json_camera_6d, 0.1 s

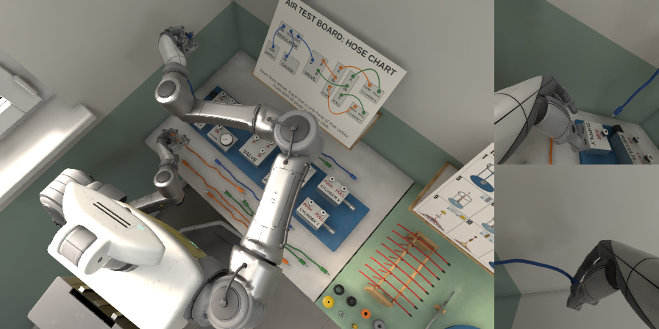R -168 -370 1004, 49 -62 61, -68 -72 -17, 0, tips 18 40 122, 19 62 123, 7 49 68, -11 47 60. L -250 -116 1311, 51 -56 65, 84 50 -22, 11, tips 17 -31 122, 18 -71 124, 7 -47 80, -11 -44 71. Base. Camera 2036, -7 -31 -95
{"right": {"position": [-0.168, -0.370, 1.004], "rotation": [-0.546, 0.331, 0.770, -0.677, -0.715, -0.173], "gripper": 0.000, "thumb": [0.018, 0.040, 0.122], "index": [0.019, 0.062, 0.123], "middle": [0.007, 0.049, 0.068], "ring": [-0.011, 0.047, 0.060]}, "left": {"position": [-0.250, -0.116, 1.311], "rotation": [0.201, -0.659, -0.725, 0.836, 0.501, -0.224], "gripper": 0.011, "thumb": [0.017, -0.031, 0.122], "index": [0.018, -0.071, 0.124], "middle": [0.007, -0.047, 0.080], "ring": [-0.011, -0.044, 0.071]}, "base": [0.000, 0.000, 0.000]}

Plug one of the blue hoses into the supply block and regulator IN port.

{"right": {"position": [-0.168, -0.371, 1.005], "rotation": [-0.546, 0.331, 0.770, -0.677, -0.715, -0.173], "gripper": 0.000, "thumb": [0.021, 0.066, 0.107], "index": [0.024, 0.038, 0.109], "middle": [0.007, 0.048, 0.068], "ring": [-0.011, 0.047, 0.060]}, "left": {"position": [-0.248, -0.118, 1.311], "rotation": [0.201, -0.659, -0.725, 0.836, 0.501, -0.224], "gripper": 0.011, "thumb": [0.016, -0.031, 0.122], "index": [0.018, -0.070, 0.124], "middle": [0.007, -0.047, 0.081], "ring": [-0.011, -0.044, 0.071]}, "base": [0.000, 0.000, 0.000]}
